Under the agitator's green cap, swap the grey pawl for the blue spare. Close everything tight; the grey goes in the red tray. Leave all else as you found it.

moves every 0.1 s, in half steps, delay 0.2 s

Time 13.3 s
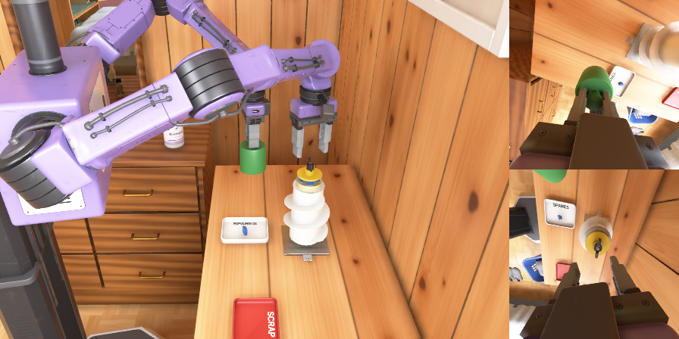C531 R533627477499600500597501525058e482561413 L495648521500600500519500402029e435554565

L474620524e523554510
L485600511e526546500
L494572504e524536496
L496552502
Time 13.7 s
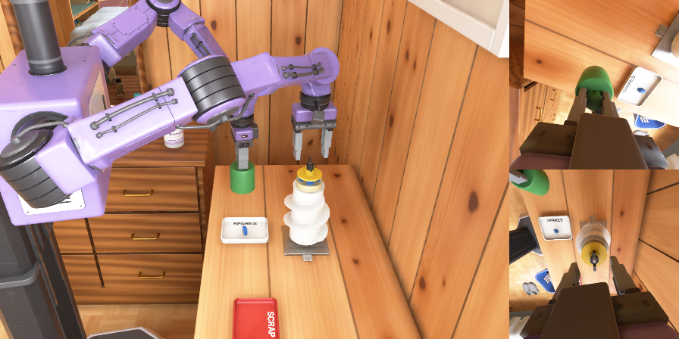C531 R533631480500600500599500515058e482563414 L489669527500600500519500402029e438563567

L498530500
hold
hold
hold
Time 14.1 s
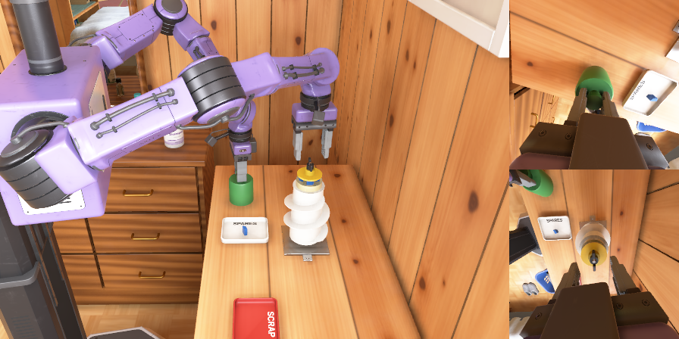C531 R533631479500600500599500515058e482562414 L489677527500600500519500402029e440566567

hold
hold
Re507516491
Re517534483
Re522552476
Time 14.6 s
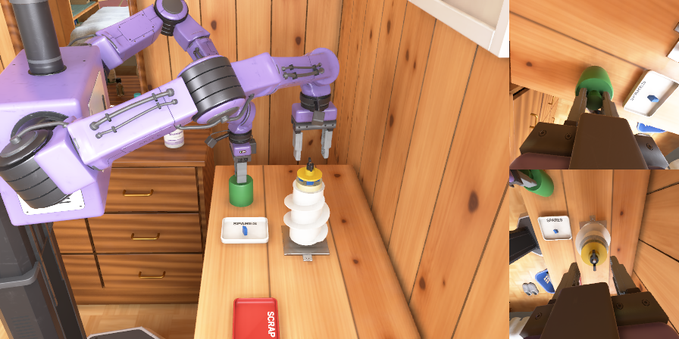C531 R533631479500600500599500515058e482563414 L489677527500600500519500402029e440566566

Re522558476
Re520564480
Re517564485
Re515568493
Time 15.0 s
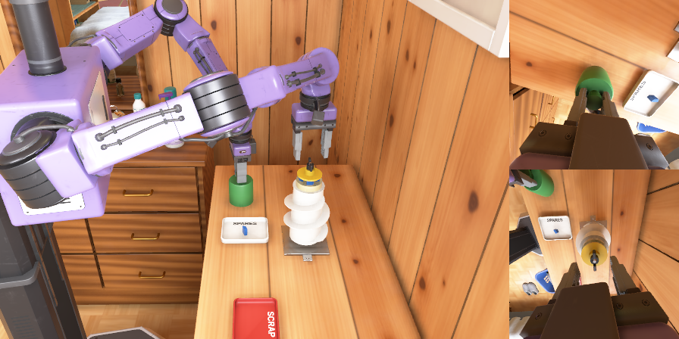C531 R533631479500600500599500515058e485571411 L489677527500600500519500402029e440566566

Re509566493
Re506566498
Re504564504
R500502500500516500500e501560508 L500502500500500500527e500498500
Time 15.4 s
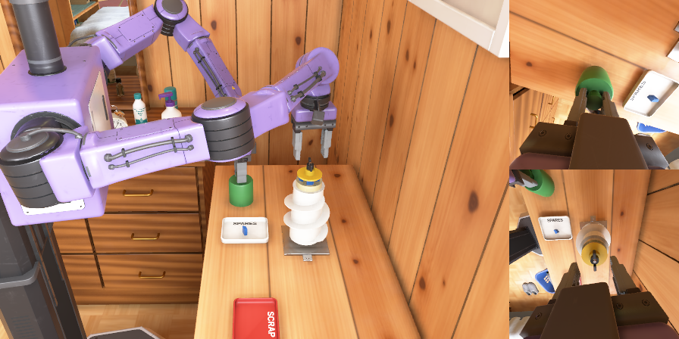C531 R533630480500600500599500515058e487581409 L489677527500600500519500402029e440566566

R500502500500556500500
R500502498498594500500
R500500498498622500500
R500500498500634500500
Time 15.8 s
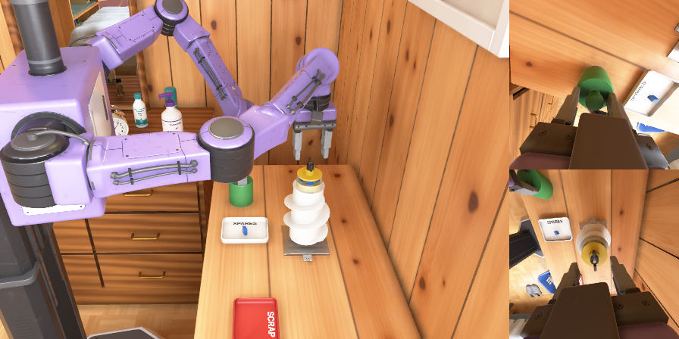C531 R533631480500600500600500501058e487589410 L489678527500600500519500402056e440566566

R500502500500638500500
R500502500500634500500 L500492500
R500502500500622500500e495528510 L500476500
R500500500500610500500e491538513 L500458500
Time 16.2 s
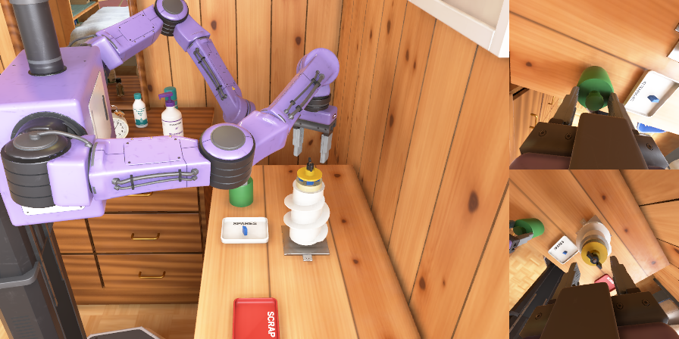C531 R533631479500600500577500436058e487592411 L489678527500600500519500402056e440566566

R498506500500598500500 L500444500
R498516500500584500500 L500436498
R498532498500566500500 L500442500
R500542498 L500460500
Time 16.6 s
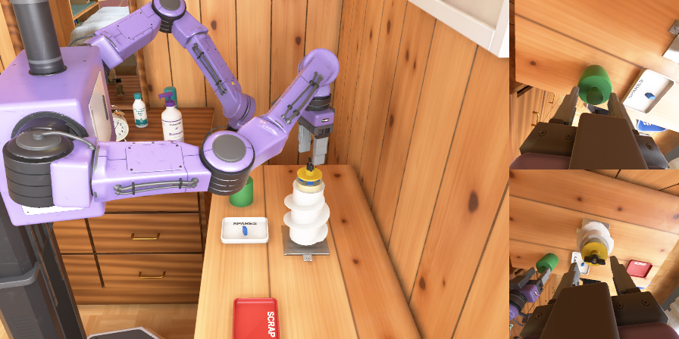C531 R533631479500600500528500404058e485599414 L489671527500600500519500402056e437562567

R502542496
R502528498498508498500
hold
hold
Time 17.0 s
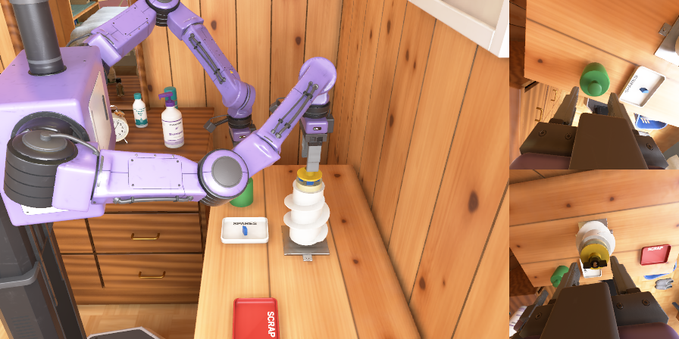C531 R533637479500600500505500400058e482608417 L489665527500600500519500402056e435560568

R500502500500500500460
R500500500500500500460
R500500500500500500460
R498500500500500500490
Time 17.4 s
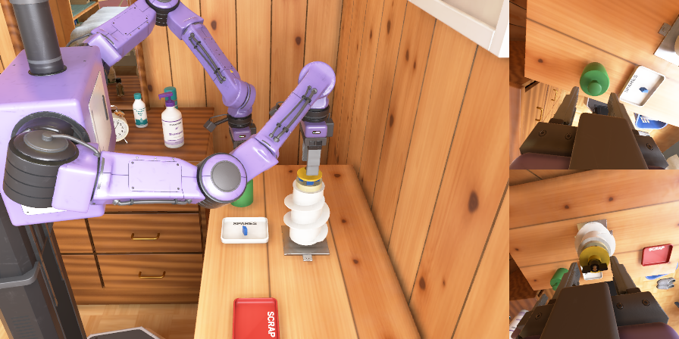C531 R533638479500600500504500400043e482608418 L489665527500600500519500402056e435560568

R498500500500486500490
R498500500500458500490
R498500500500422500500
R500500500500384500500
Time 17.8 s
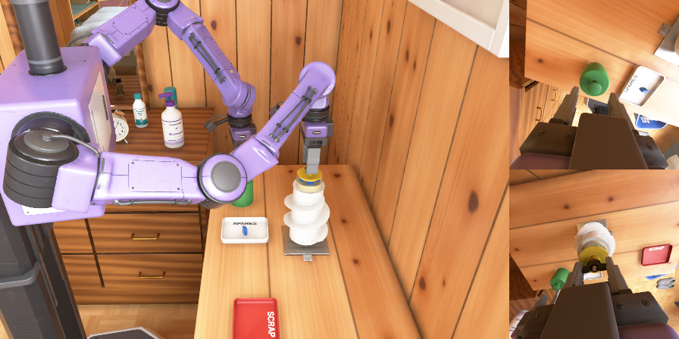C531 R533638479500600500507500400043e482608417 L489665527500600500519500402056e435560568

R500500500500358500500
R500500500500344502500
R500500500500338502500
R500500500500338502500
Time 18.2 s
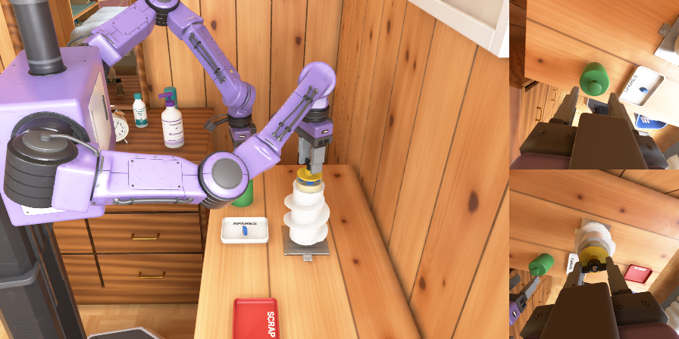C531 R533638479501600500562500421043e484605415 L489665527500600500519500402056e435560568

R498500500500336502500
R498500500500336500500
R498500500498336500500
R498500500498336500500
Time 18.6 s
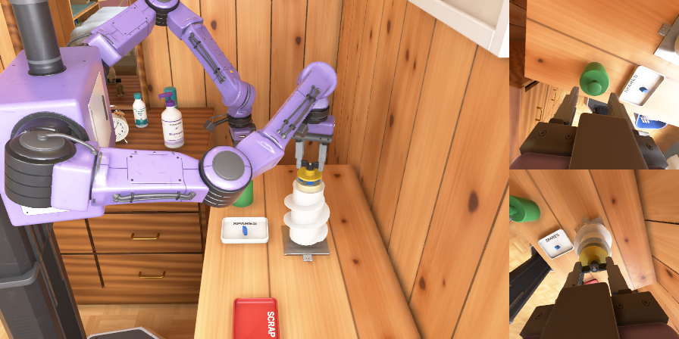C531 R533638479500600500600500497043e485601412 L489665527500600500519500402056e435560568

R498500500498336500500
R498500500498336500500
R498500500498336500500
R498500500498334500500
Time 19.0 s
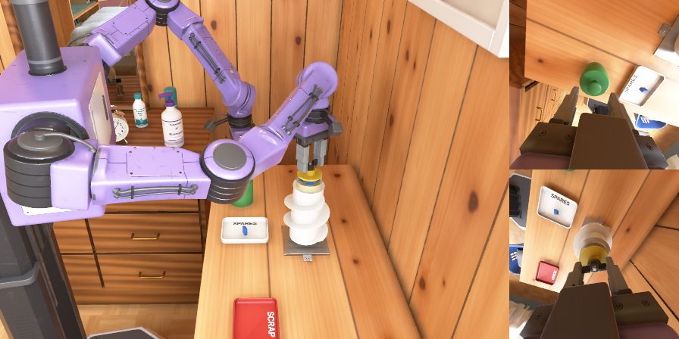C531 R533638479500600501566499575043e487597410 L489665527500600500519500402056e435560568

R498500500498334500500e502480496
R498500500498336500500
R498500500498336500500
R498500500498336498500
